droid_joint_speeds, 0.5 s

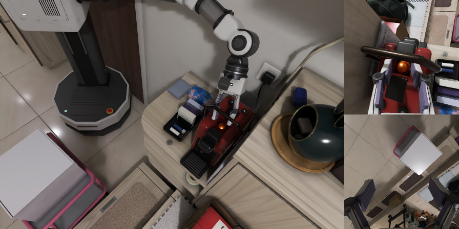R joints 157 0 74 0 -83 0, 564 -247 423, 0 0 -100, 0 100 0, 96. L joints 128 47 37 4 -59 93, 667 691 254, 58 -13 -80, -55 -79 -27, 36. Torso joints 560. Camera 979 486 794, -51 8 -86, 4 100 6

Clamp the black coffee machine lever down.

[0.00, 0.00, 0.00, 0.00, 0.00, 0.00, 0.00, 0.30, -0.04, 0.20, -0.62, 0.04, -0.35, 0.62, 0.000]
